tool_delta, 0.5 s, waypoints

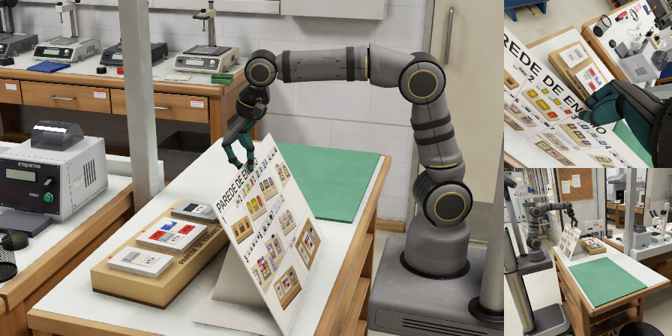R -12 534 1314, 36 93 -10, -89 37 27, 0, tips 13 34 104, 17 45 105, 3 45 105. Base. Camera 793, 0 38 93, 100 0 0

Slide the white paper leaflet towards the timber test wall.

R500508499499501500500t499499500m500500500 B500499500
